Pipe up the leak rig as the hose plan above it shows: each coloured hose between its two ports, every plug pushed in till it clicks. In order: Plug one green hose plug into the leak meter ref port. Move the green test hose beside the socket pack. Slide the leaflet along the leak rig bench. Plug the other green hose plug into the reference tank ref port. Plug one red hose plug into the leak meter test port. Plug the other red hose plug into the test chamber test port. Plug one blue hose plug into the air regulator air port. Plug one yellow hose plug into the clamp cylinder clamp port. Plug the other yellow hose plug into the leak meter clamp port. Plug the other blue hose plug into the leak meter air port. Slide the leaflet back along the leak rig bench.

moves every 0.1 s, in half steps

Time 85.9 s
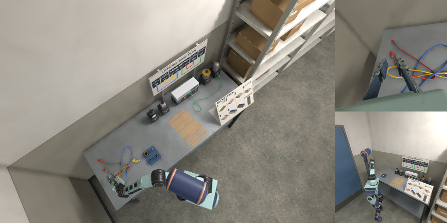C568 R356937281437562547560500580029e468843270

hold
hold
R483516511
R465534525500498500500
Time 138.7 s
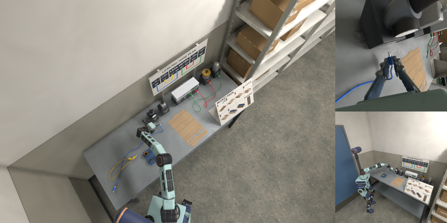C568 R454954401544573552560433543015e475869302

R495496509502498501500
R492498510
R492500510500498500500
R495500509
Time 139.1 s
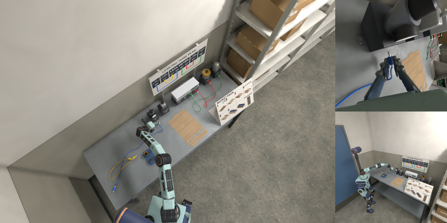C568 R453954403544573552560433544015e474870303

R493500508
R492500510
R492500510
R495500509
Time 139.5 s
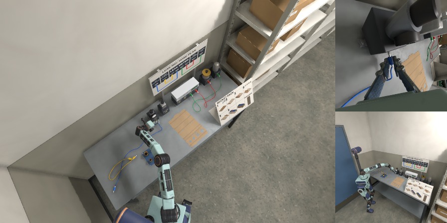C568 R451954405544573552560433544015e471872303

R495500509
R493500508
R492500510
R489500513
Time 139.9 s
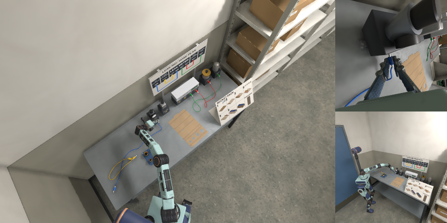C568 R451954405545573551560433544014e469874303

R487500516
R484502520
R499502502
hold
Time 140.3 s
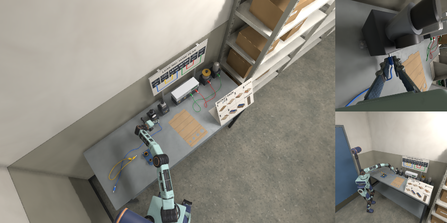C568 R451954405544573552559432544014e469874303

hold
hold
R497500503500500500500
hold
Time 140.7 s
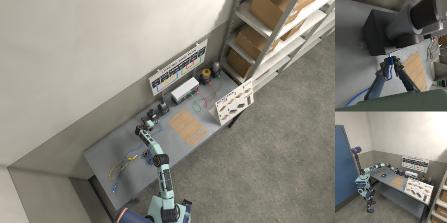C568 R451954405544573552560433544014e469874303

R497500501502498501500
R499500497
R501500498
R501500498
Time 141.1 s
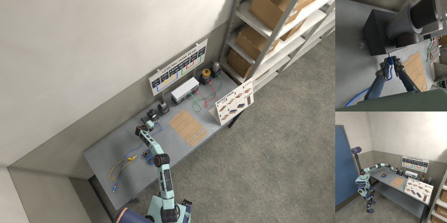C568 R451954405544573553559433544014e470873303

hold
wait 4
R503500499
hold
hold
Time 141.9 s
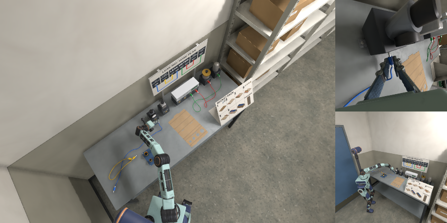C568 R451954405544573553559433544014e471872303

hold
R502502488
R504506478
R504504484
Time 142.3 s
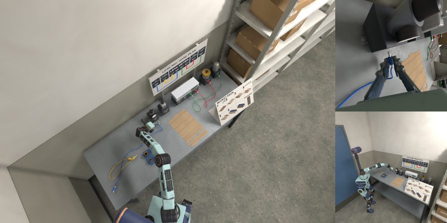C568 R452955402543573553559432544014e472870302

hold
hold
hold
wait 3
R501498503
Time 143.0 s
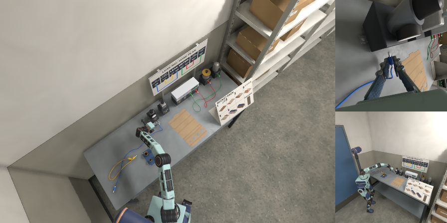C568 R452955402544573553559433544014e473870302

R500498506499502502500
R499496508499504502500
R498496510
R496498511
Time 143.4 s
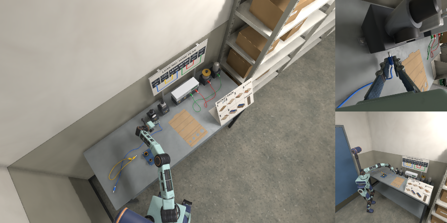C568 R452954404544573552561433543014e471871303

R494498510
R492498510
R493500508
R495502509
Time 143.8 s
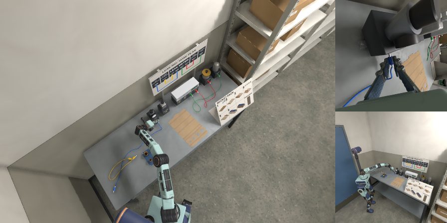C568 R451954405544573551561433543014e469874303

R491500513502500501500
R487500516
R486500520
R499502502502498501500
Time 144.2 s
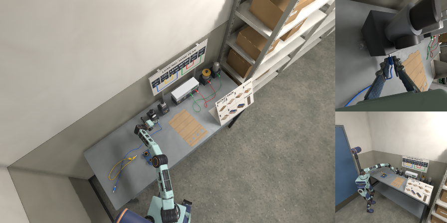C568 R450954405546574550561433543014e466877302

hold
hold
hold
R497500503
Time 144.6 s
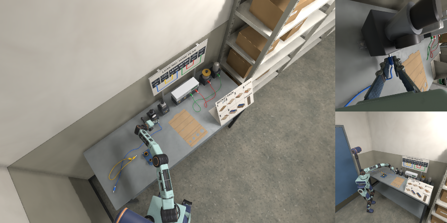C568 R451954405545573551561433543014e468875303

hold
R497500501502498501500
R501498498
R501498496
hold
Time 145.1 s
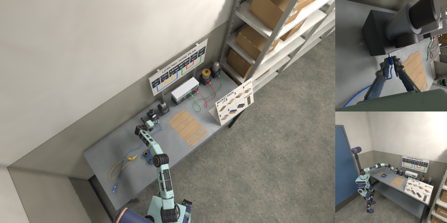C568 R451954405545573552561433543014e469873303

hold
hold
R503504493
R506506485
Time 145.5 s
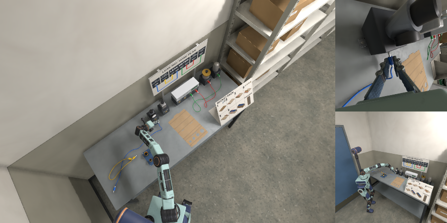C568 R451954404545573552561433543014e470872303

R507504488
R504502491
hold
hold
hold
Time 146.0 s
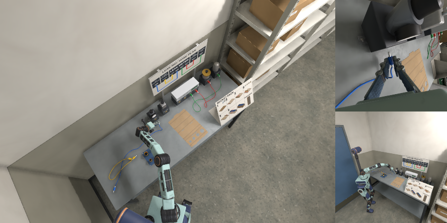C568 R452955402545573552561433543014e471870302

hold
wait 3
R501500503
R500498506
R498496510
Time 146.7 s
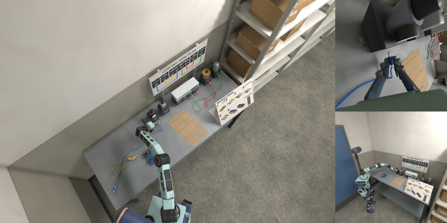C568 R452955403545573552561433543014e471871302

R498496512
R496498511
R495498509
R493500508
